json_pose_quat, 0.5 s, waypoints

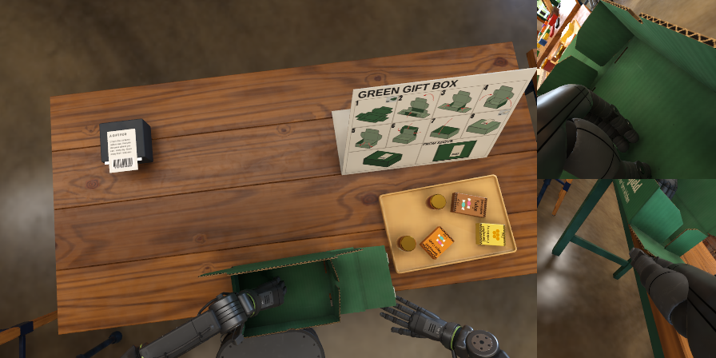R 324 -406 771, 7 12 -99, 49 86 14, 25, tips 46 87 62, 23 121 82, 4 129 86, -14 121 83, -33 101 74. L 446 -48 796, 12 -1 -99, 0 100 -1, 20, tips 13 -20 106, 17 -53 106, 4 -52 105, -11 -53 102, -24 -54 92. Base. Camera 588 -64 1851, 16 -2 -99, -13 -99 0
{"right": {"position": [0.324, -0.406, 0.771], "rotation": [0.019, 0.254, 0.965, 0.067], "gripper": 0.025, "thumb": [0.046, 0.087, 0.062], "index": [0.023, 0.121, 0.082], "middle": [0.004, 0.129, 0.086], "ring": [-0.014, 0.121, 0.083], "little": [-0.033, 0.101, 0.074]}, "left": {"position": [0.446, -0.048, 0.796], "rotation": [0.062, -0.001, 0.998, -0.005], "gripper": 0.020, "thumb": [0.013, -0.020, 0.106], "index": [0.017, -0.053, 0.106], "middle": [0.004, -0.052, 0.105], "ring": [-0.011, -0.053, 0.102], "little": [-0.024, -0.054, 0.092]}, "base": [0.000, 0.000, 0.000]}

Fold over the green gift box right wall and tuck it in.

{"right": {"position": [0.394, -0.377, 0.857], "rotation": [0.005, 0.098, 0.993, 0.070], "index": [0.023, 0.121, 0.081], "middle": [0.003, 0.130, 0.085], "ring": [-0.015, 0.122, 0.082], "little": [-0.034, 0.104, 0.071]}, "left": {"position": [0.447, -0.047, 0.786], "rotation": [0.061, -0.001, 0.998, 0.000], "gripper": 0.001, "thumb": [0.013, -0.036, 0.102], "index": [0.017, -0.048, 0.104], "middle": [0.004, -0.050, 0.104], "ring": [-0.011, -0.052, 0.102], "little": [-0.023, -0.055, 0.092]}}
